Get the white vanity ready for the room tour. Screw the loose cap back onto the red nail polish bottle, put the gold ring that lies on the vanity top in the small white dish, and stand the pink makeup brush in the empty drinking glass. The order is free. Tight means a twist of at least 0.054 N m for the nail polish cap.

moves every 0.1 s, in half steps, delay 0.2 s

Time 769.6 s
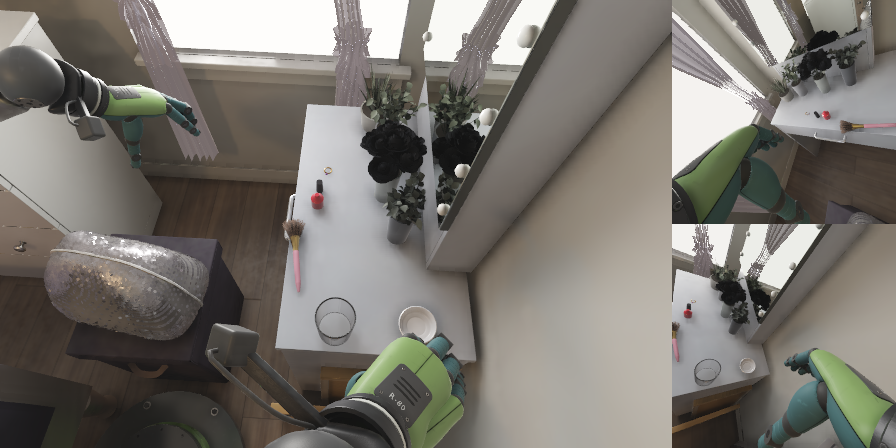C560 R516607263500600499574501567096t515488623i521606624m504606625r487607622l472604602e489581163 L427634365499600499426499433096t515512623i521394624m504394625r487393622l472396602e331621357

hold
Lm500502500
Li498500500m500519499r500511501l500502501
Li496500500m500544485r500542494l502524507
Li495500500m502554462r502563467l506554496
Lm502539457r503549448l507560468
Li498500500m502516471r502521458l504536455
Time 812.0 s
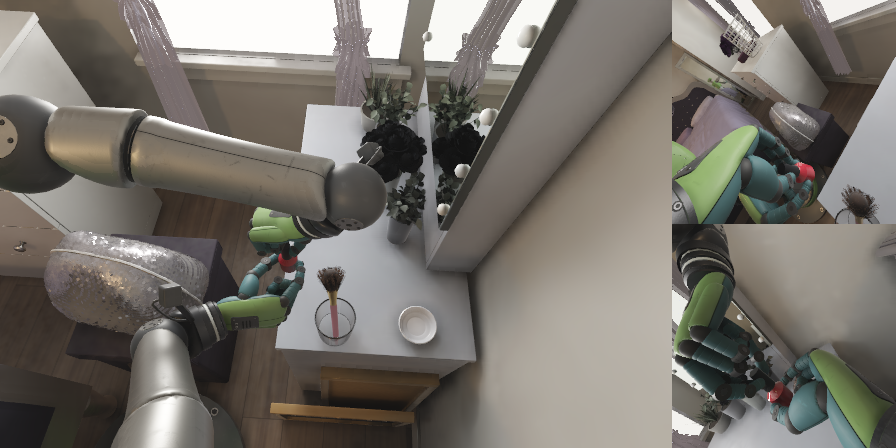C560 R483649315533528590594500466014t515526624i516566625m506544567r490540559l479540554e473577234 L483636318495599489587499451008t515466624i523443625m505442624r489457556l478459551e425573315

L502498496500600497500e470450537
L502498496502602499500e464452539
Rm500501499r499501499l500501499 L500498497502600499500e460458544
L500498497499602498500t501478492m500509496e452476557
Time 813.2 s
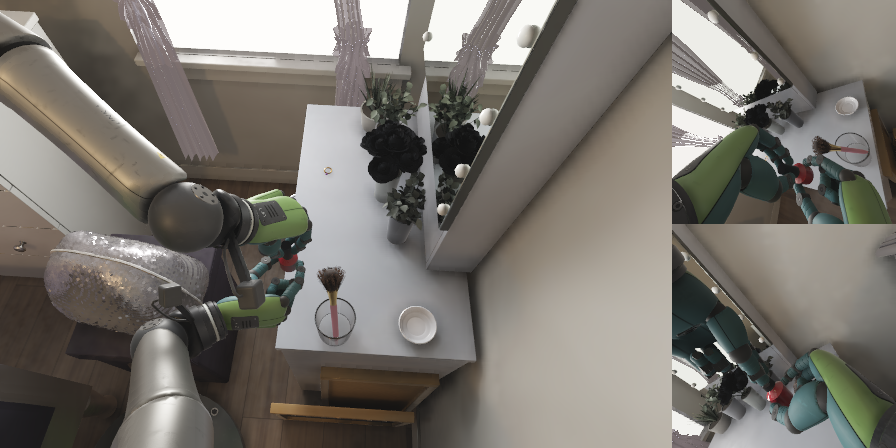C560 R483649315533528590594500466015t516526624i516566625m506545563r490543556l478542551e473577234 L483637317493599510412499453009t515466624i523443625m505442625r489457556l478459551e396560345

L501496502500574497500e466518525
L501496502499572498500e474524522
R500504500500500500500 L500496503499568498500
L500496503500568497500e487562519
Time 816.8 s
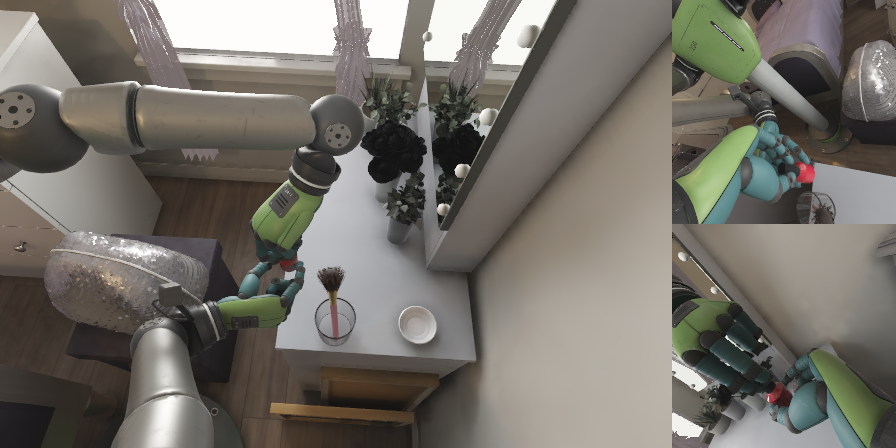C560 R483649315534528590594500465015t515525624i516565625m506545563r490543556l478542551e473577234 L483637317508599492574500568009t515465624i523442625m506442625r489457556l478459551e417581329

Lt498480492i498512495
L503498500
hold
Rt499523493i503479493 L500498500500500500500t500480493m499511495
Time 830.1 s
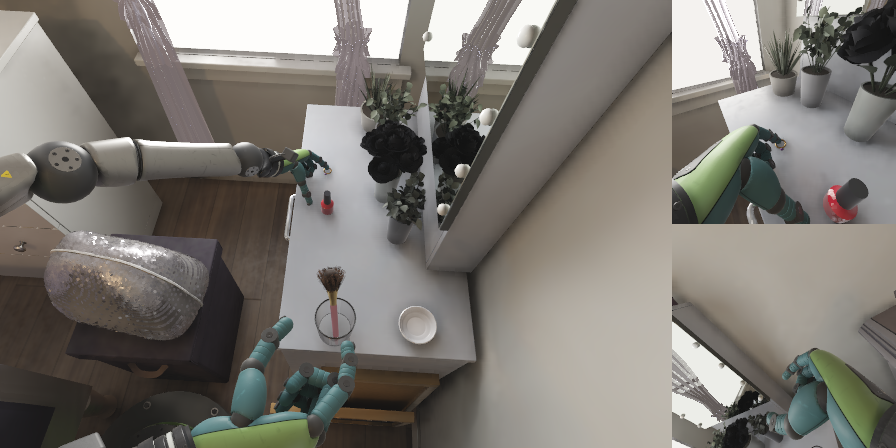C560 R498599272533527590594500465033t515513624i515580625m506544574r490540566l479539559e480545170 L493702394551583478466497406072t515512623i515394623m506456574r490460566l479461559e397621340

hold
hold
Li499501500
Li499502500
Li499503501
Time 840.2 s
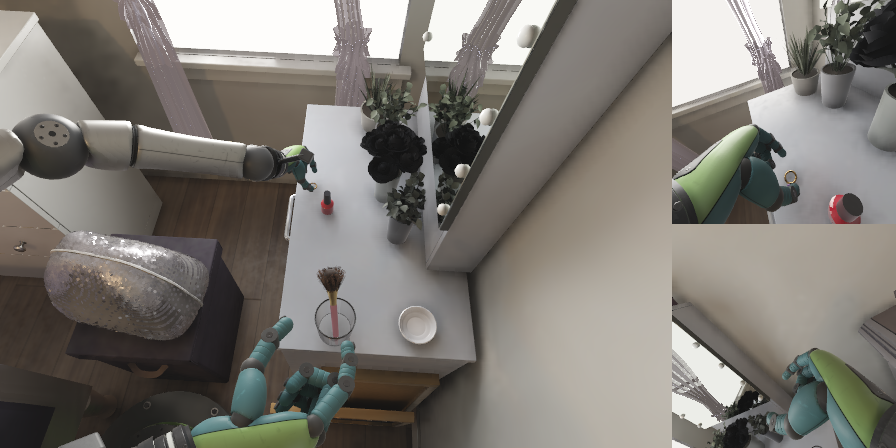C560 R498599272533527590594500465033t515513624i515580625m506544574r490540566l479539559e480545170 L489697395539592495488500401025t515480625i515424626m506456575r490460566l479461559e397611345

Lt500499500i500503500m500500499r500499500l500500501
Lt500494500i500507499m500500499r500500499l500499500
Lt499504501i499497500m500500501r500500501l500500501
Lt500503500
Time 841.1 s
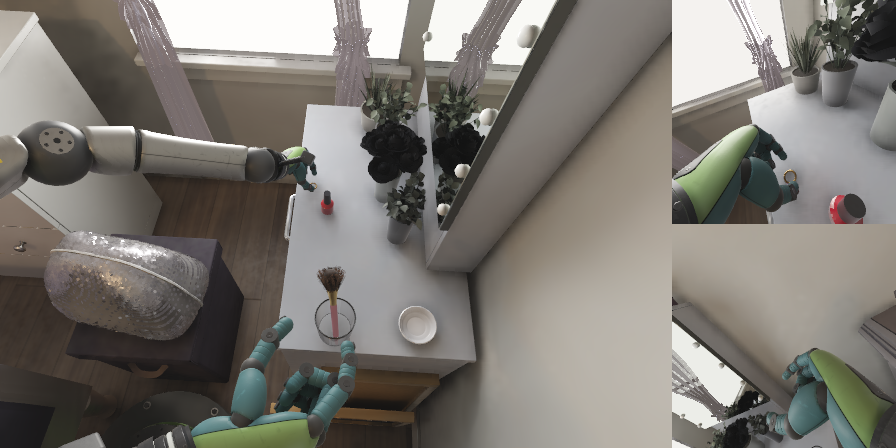C560 R498599272533527590594500465033t515513624i515580625m506544574r490540566l479539559e480545170 L489699395539592496489500401021t515478624i515428625m506456574r490460566l478461560e398613343

L500512500
L500510500
L500512500
L500500500
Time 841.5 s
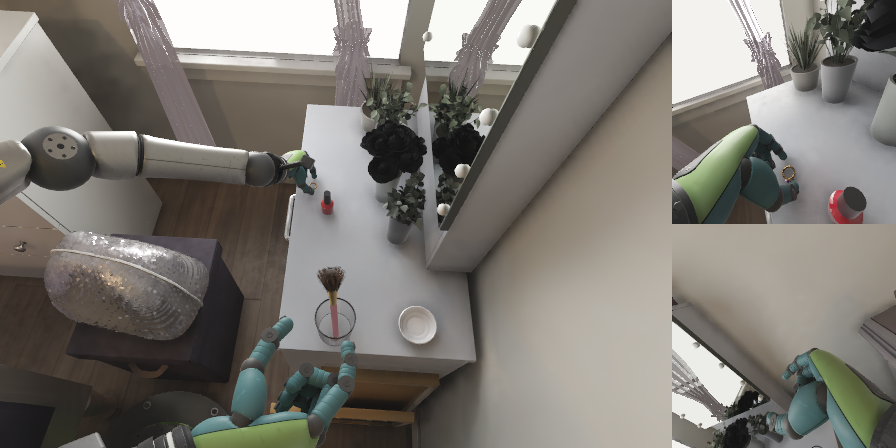C560 R498599272533527590594500465033t515513624i515580625m506544574r490540566l479539559e480545170 L489702394539592496489500401021t515478624i515428625m506456574r490460566l478461560e399615342

hold
hold
hold
hold
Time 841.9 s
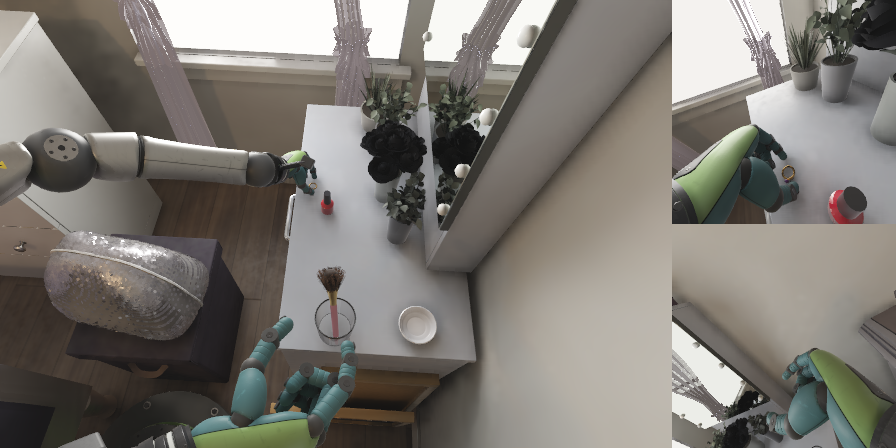C560 R498599272533527590594500465033t515513624i515580625m506544574r490540566l479539559e480545170 L489702394539592495489500401021t515478624i515428625m506456574r490460566l478461560e399615342

hold
Lt500498500i500502500
Lt500495500i500504500
hold
Lt500496500i500504500
L500502500t500497500i500504500
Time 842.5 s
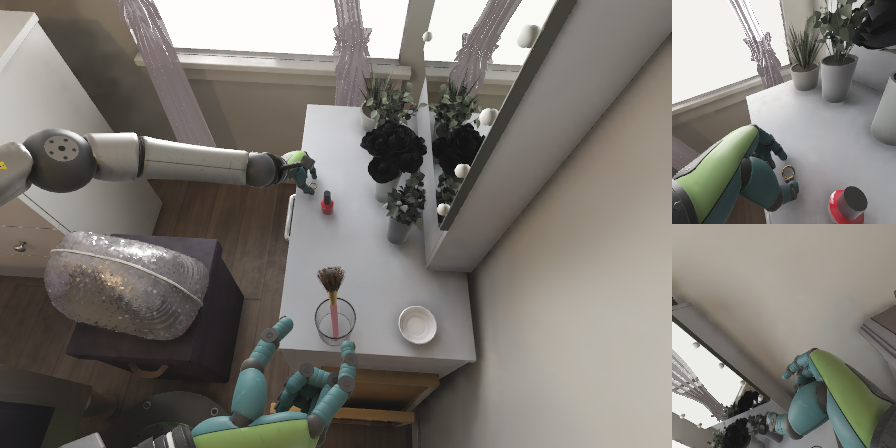C560 R498599272533527590594500465033t515513624i515580625m506544574r490540566l479539559e480545170 L489702394539592496489500401019t515476624i515429625m506456574r490460566l478461560e399616342

Lt500497500i500504500
Lt500497500i500504500
Lt499497500i500505500
Lt499497500i500505500
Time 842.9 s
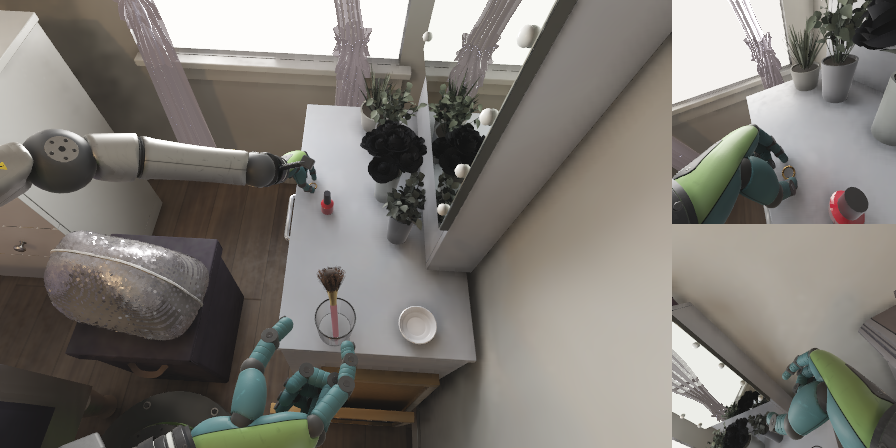C560 R498599272533527590594500465033t515513624i515580625m506544574r490540566l479539559e480545170 L489702394539592496489500401012t515472624i515434625m506456574r490460566l478461560e399616341

Lt500497500i501505500
Lt500497500i501506500
Lt500496500i500505500
Lt500496500
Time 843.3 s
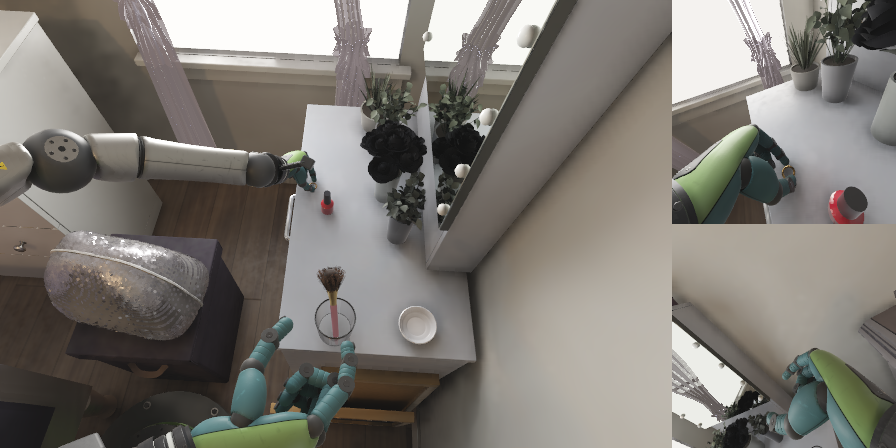C560 R498599272533527590594500465033t515513624i515580625m506544574r490540566l479539559e480545170 L489702394539592496489500401006t515469624i516438626m506456574r490460566l478461560e399616341

Lt500496500i500500499
Lt500495500
Li500499500
Lt499496500
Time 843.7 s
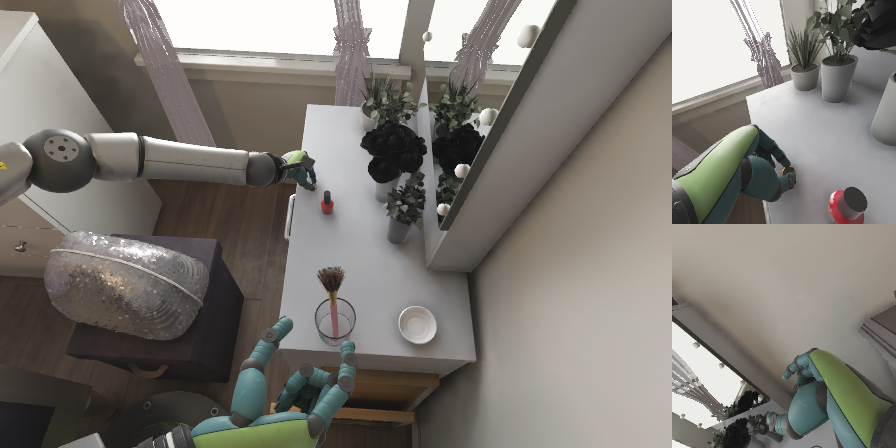C560 R498599272533527590594500465033t515513624i515580625m506544574r490540566l479539559e480545170 L489701394539592496489500401001t516465624i516442626m506456574r490460566l478461560e399616341

Lt499496500i500499500
hold
L498502501t500496499i501505499m500500499r500500499l501500499
Lt500494497i501509498m500500497r500500497l501500497
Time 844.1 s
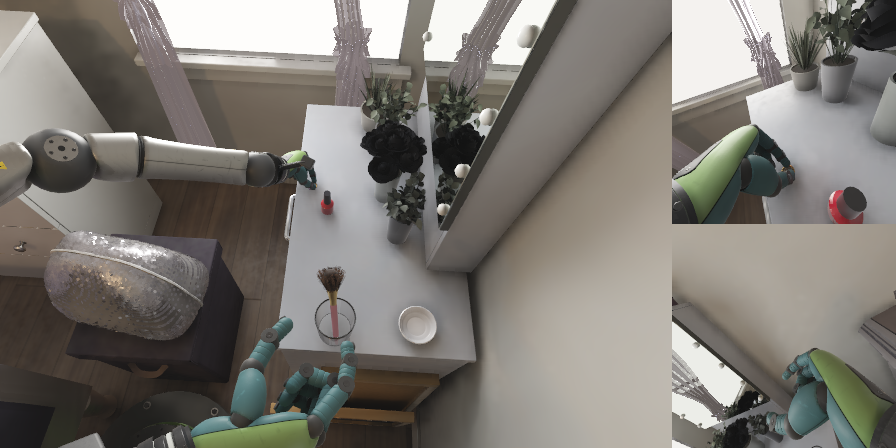C560 R498599272533527590594500465033t515513624i515580625m506544574r490540566l479539559e480545170 L489701394539592495489500401000t516460625i516441625m506456574r490460566l478461560e399615342

hold
L500502500m500500497r500500497l501500497
Lt500494498i501506498m500500497r500500497l500500497
Lt500493498i501507498m500500497r500500497
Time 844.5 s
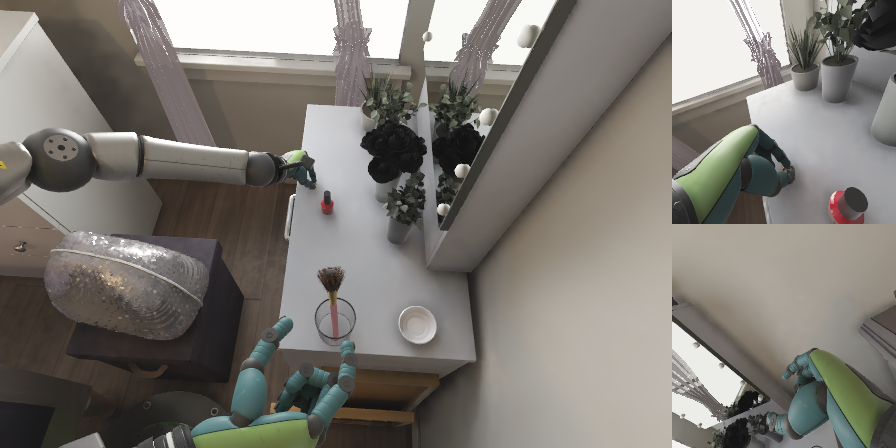C560 R498599272533527590594500465033t515513624i515580625m506544574r490540566l479539559e480545170 L489701394539592496489500401000t516461624i516442626m506456572r490460564l479461557e399615342

L499498498m500500497r500500497l500499498
L500480497m500500497r500499498
L505454496t500494498i501506498m500500497l500499499
L512422489503506500500t500496499i500504499r499499499l500499499
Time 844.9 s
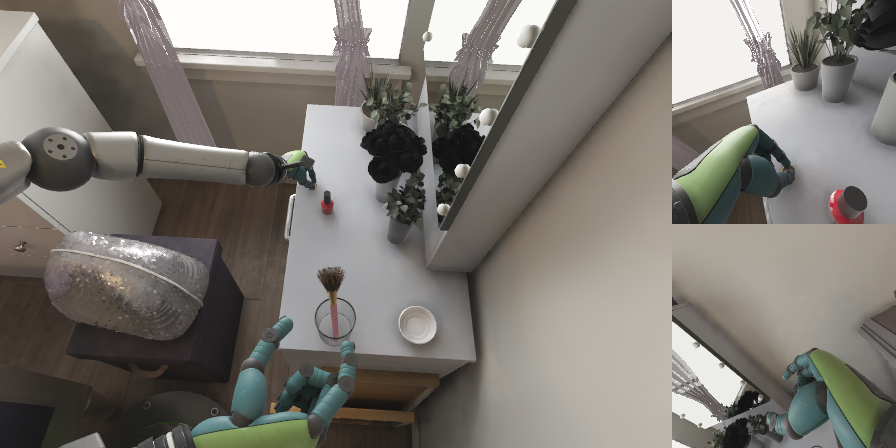C560 R498599272533527590594500465033t515513624i515580625m506544574r490540566l479539559e480545170 L489701394539592496489500401000t516461624i516442626m506456568r490460560l479460554e399615342

L516398478506514501500m500500501r499499500l500499500e475422540
L522380469506520501500l500500501e475414538
L526378464506520501500r500500501e478420528
L527378463508522501500t500495498i501505498e482424520
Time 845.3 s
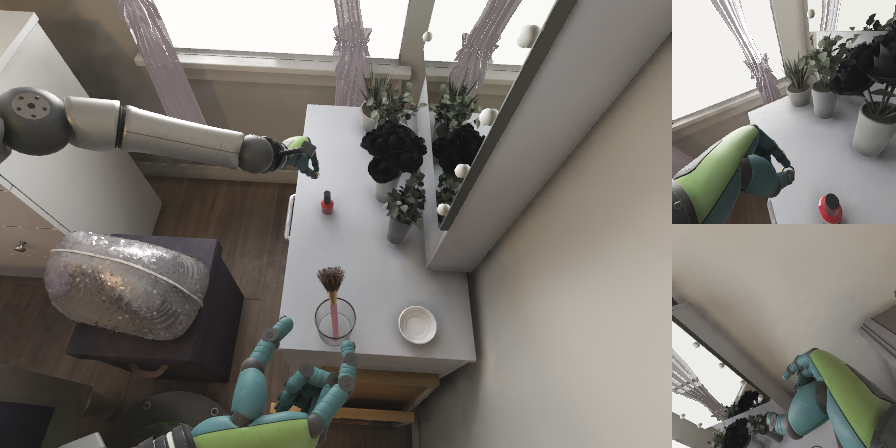C560 R498599272533527590594500465033t515513624i515580625m506544574r490540566l479539559e480545170 L491683391538592496482503402000t515461624i516442626m506456567r490459559l478459553e394603349

L530378459510522500500t500494498e485428513
L535388445510524500500t501495498r500499499e495438504
L544402431510526500500t500496499i500504499r500499500e506448495
L553434412507524500500e524466482
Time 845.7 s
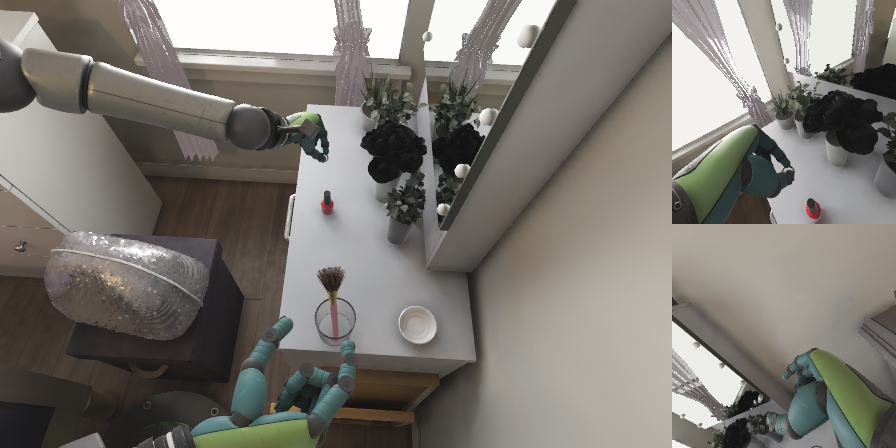C560 R498599272533527590594500465033t515513624i515580625m506544574r490540566l479539559e480545170 L497657382537593496467509406000t515461624i516442625m506456567r490459560l478460554e391587354

L559462398507524500500e540480473
L564486387509524499500e551494465
L564502387508522497500e555504460
L564520390508522497500e557516456
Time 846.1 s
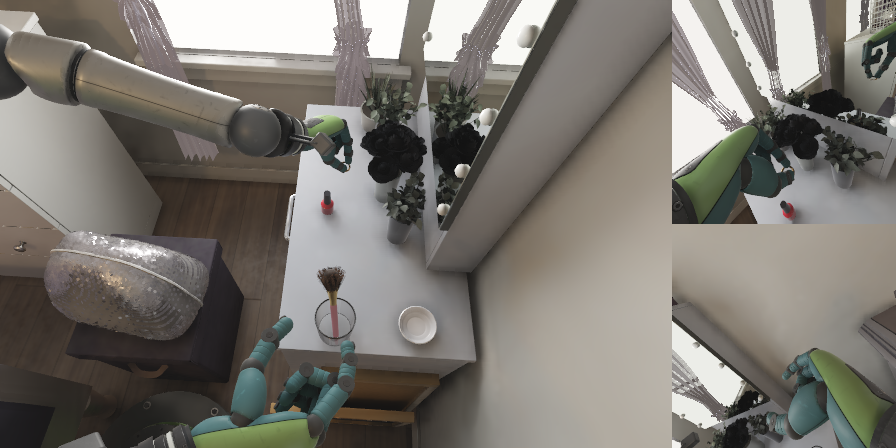C560 R498599272533527590594500465033t515513624i515580625m506544574r490540566l479539559e480545170 L510644359536593496448516416000t515461624i516442626m506456567r490458560l478460554e398578349

L562536391509522496500e558526451
L555554399509522496500e554540449
L552570401508522497500e552552445
L546580407506522495500e547560442
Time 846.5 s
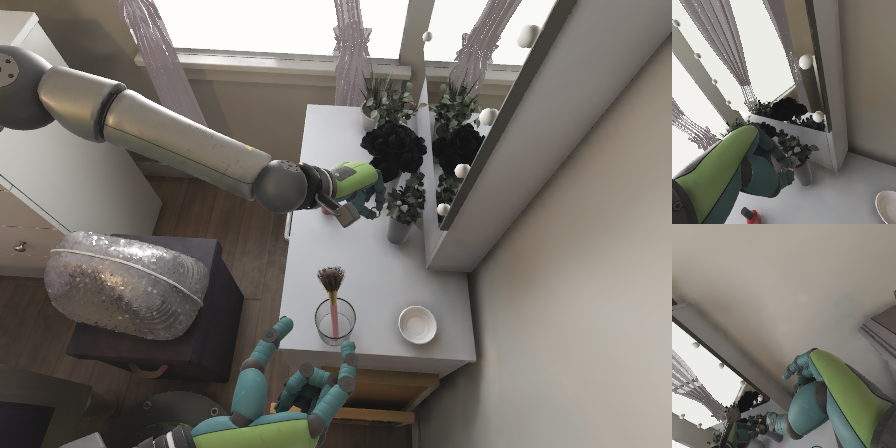C560 R498599272533527590594500465033t515513624i515580625m506544574r490540566l479539559e480545170 L523651336538592495436523427000t515461624i516442626m506456567r490458560l478460554e410583338

L544582414506520495500e543564437
L543586412508522494500t501495498i501505498e542572428
L543584417508520494500t501494498e536572420
L539574427506518495500t501493498i501506498m500500499r500500499l501500499e527576421
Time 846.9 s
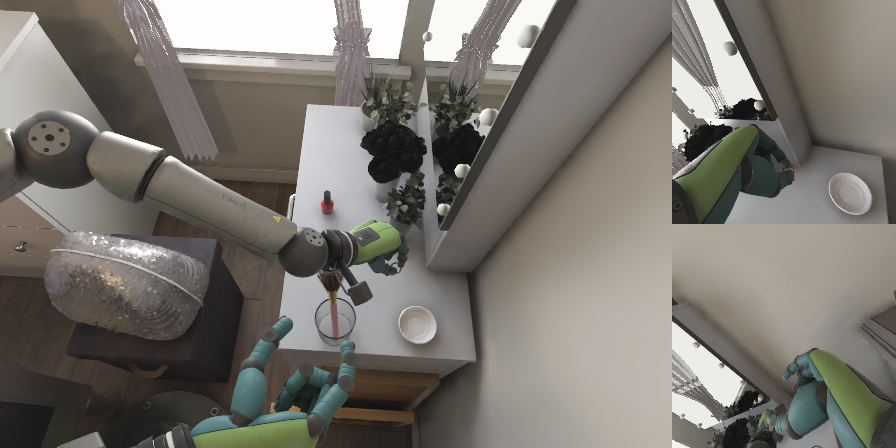C560 R498599272533527590594500465033t515513624i515580625m506544574r490540566l479539559e480545170 L532666318539592494427527438000t515461624i516442626m506456567r490458560l478460554e418593328

L533566437505516496500i501507498m500500498e515582422
L519560462503508498500r500500498e505574435
L508554484503504498500m500500498r500499498l500499499e500560446
L502534496
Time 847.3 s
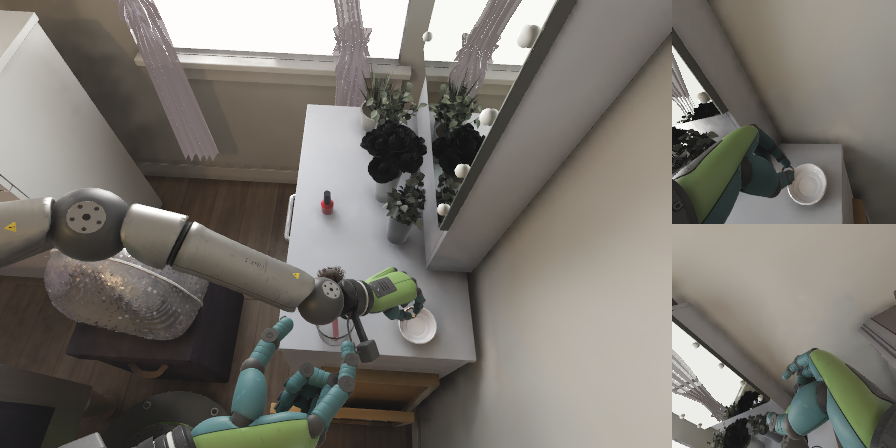C560 R498599272533527590594500465033t515513624i515580625m506544574r490540566l479539559e480545170 L540683302541591493420532450000t515461624i516442625m506456566r490458559l479460553e424613308

Lt501495498i501504498
L501500502m500500501r500501501l500501501
Li500504499m500500502r500501502
Li500504499m500500502l501501502
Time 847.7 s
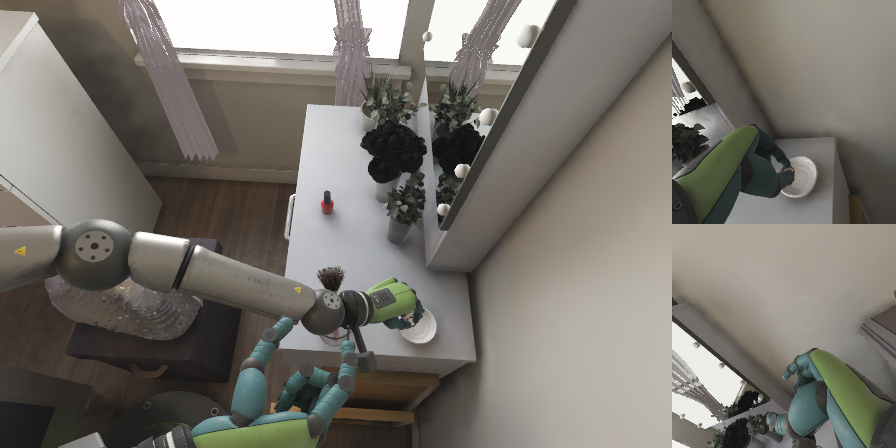C560 R498599272533527590594500465033t515513624i515580625m506544574r490540566l479539559e480545170 L541687302542591493420533451000t515462624i516442625m507456565r490458558l478459553e424618304

Lm500500502
L501504502
L500510503502498499500
L500512503502498496500
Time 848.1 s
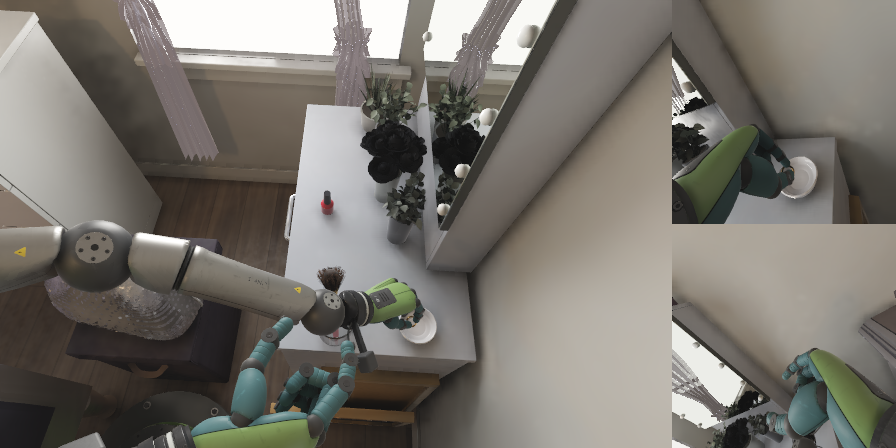C560 R498599272533527590594500465033t515513624i515580625m506544574r490540566l479539559e480545170 L541687302542591493420533451000t515461624i516442625m507456567r490459560l479460554e424618304

L500512503502498496500e495520489
L501510504e495520486
L500512503
L501510502
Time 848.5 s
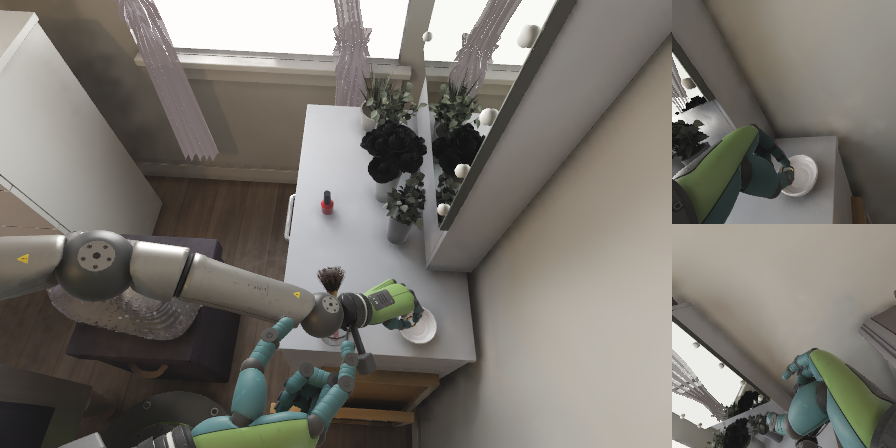C560 R498599272533527590594500465033t515513624i515580625m506544574r490540566l479539559e480545170 L541690302544590495421535450000t515461624i516442625m507456568r490459560l479460555e423620301

L500512500
L500512500
L500510500t500496499r500500501
L499506498t500499499i500502499m500500502r500500502l500500501
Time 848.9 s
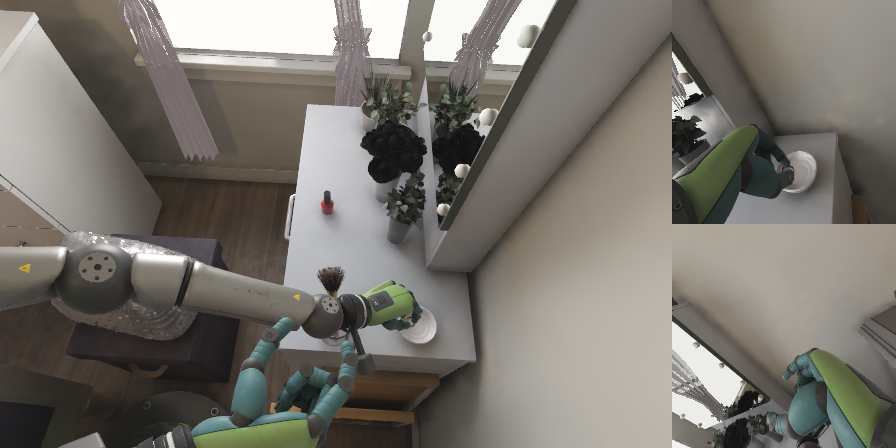C560 R498599272533527590594500465033t515513624i515580625m506544574r490540566l479539559e480545170 L541692302544590495421535450000t515461624i516442625m507456568r490459560l479460555e423623298

Lt500504500i500499500m500501504r500501504l500501503
Lt500507500i499496500m500501504r500501505l500501504
Li499495500m500501504r500501503l500501504
Lm500500502r500500502l500500502
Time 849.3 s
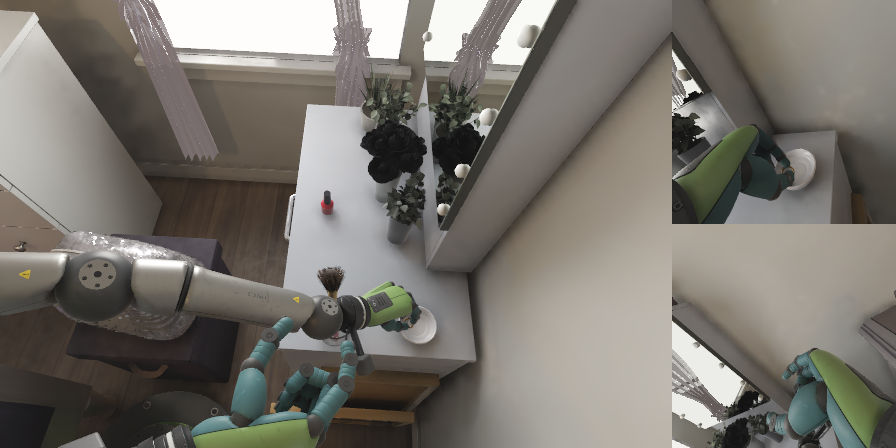C560 R498599272533527590594500465033t515513624i515580625m506544574r490540566l479539559e480545170 L541693302544590495421536450000t515463624i516441625m507457571r490459563l479461557e423624296

Lm500499502
Lt500501500
hold
hold
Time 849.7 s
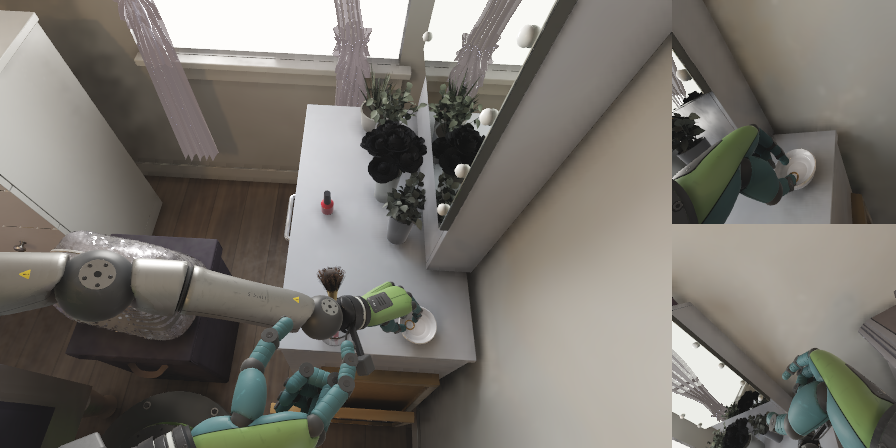C560 R498599272533527590594500465033t515513624i515580625m506544574r490540566l479539559e480545170 L541693302544590495421536450007t515468624i515437625m507456574r490460566l478461560e423624296

L500480500t500504500i500497500e493496535
L497458500t500510500i500491500e485490568
L494434502e481482583
L487420499
L476412498
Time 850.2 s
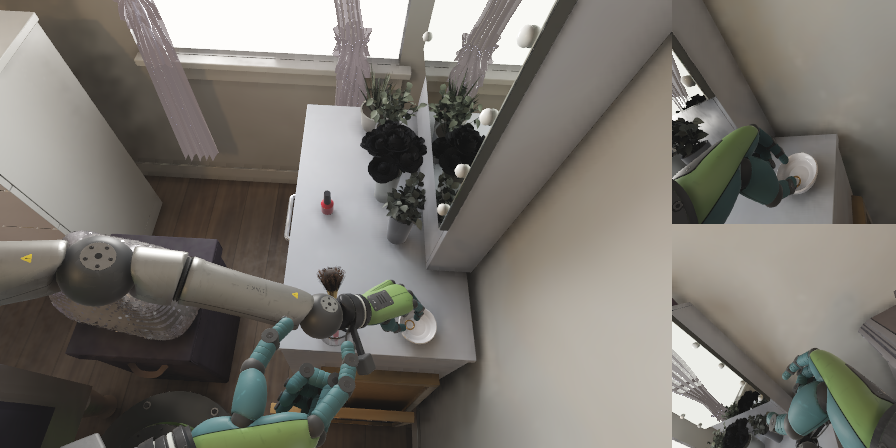C560 R498599272533527590594500465033t515513624i515580625m506544574r490540566l479539559e480545170 L541689302544590495421535450013t515473624i515433625m507456575r490460566l478461560e422623303

L466412495
L460418492e471462573
L454426491e472462564
L455436493e473468554
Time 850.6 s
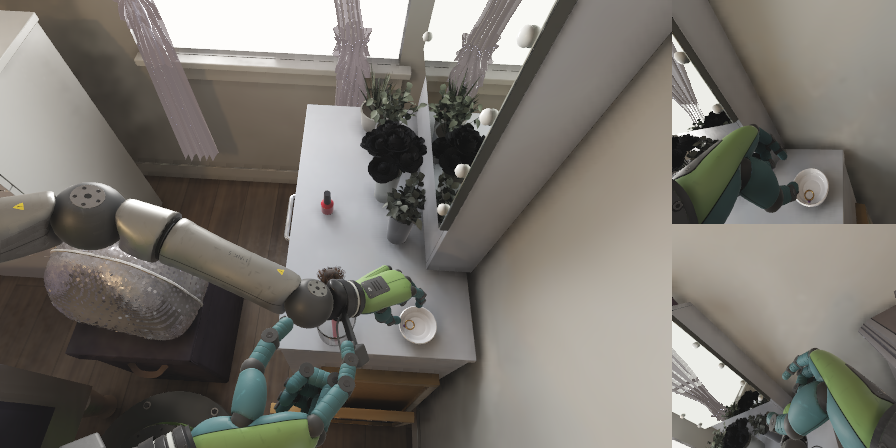C560 R498599272533527590594500465033t515513624i515580625m506544574r490540566l479539559e480545170 L536671302544590495421536450022t515479624i515428625m507456575r490460566l478461560e416616321

L461444494e476474542
L466454495e481478531
L475464496e485482523
L486482498e492490513
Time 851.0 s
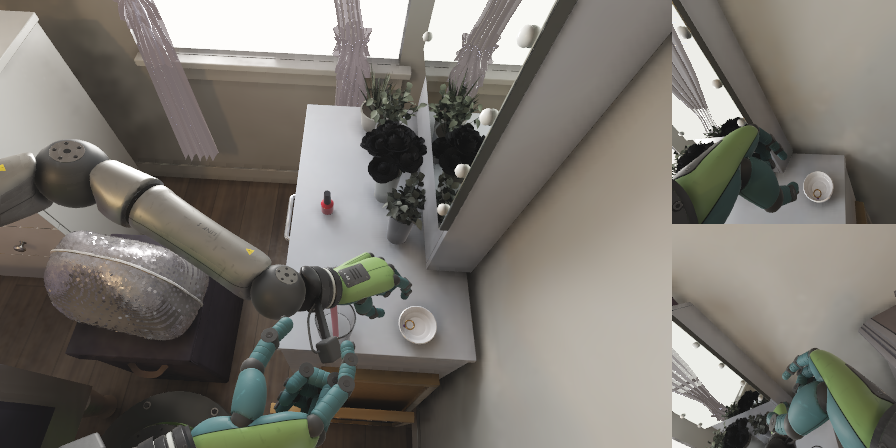C560 R498599272533527590594500465033t515513624i515580625m506544574r490540566l479539559e480545170 L525655301544590495421536450022t515479624i515428625m507456575r490460566l478461560e410608334

hold
hold
L502500499
hold
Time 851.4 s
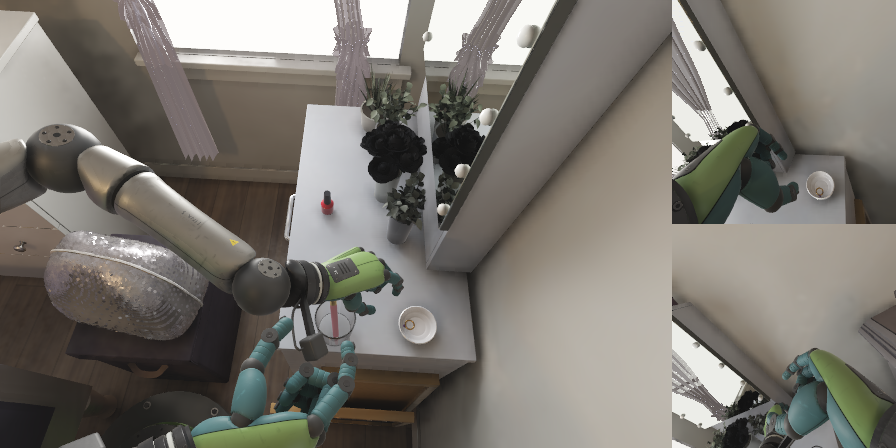C560 R498599272533527590594500465033t515513624i515580625m506544574r490540566l479539559e480545170 L522652300543590495421535450022t515479624i515428625m507456575r490460566l478461560e409607336

hold
hold
hold
hold
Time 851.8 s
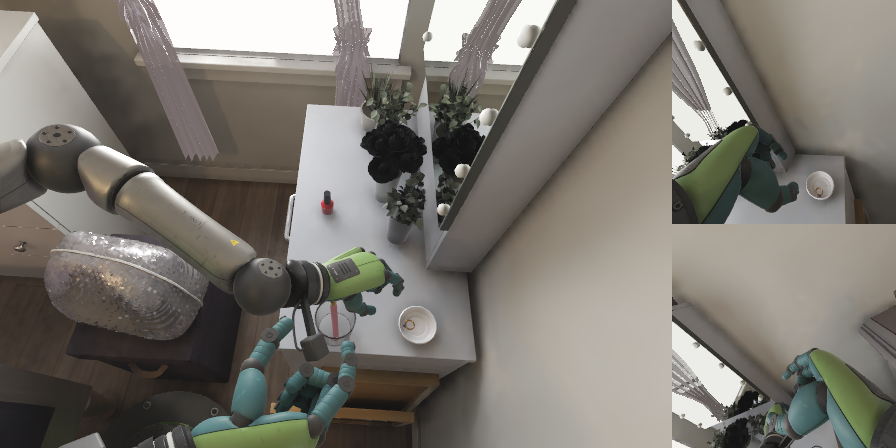C560 R498599272533527590594500465033t515513624i515580625m506544574r490540566l479539559e480545170 L522652300543590495421535450022t515479624i515428625m507456575r490460566l478461560e409607336

hold
hold
hold
hold
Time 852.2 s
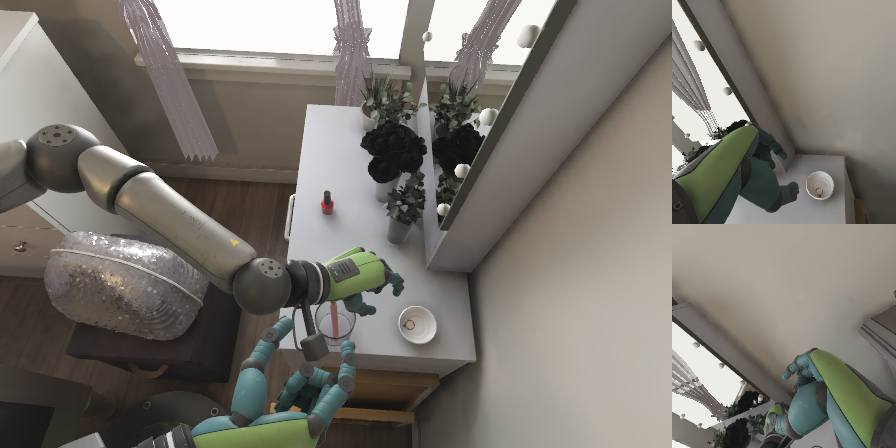C560 R498599272533527590594500465033t515513624i515580625m506544574r490540566l479539559e480545170 L522652300543590495421535450022t515479624i515428625m507456575r490460566l478461560e409607336

done
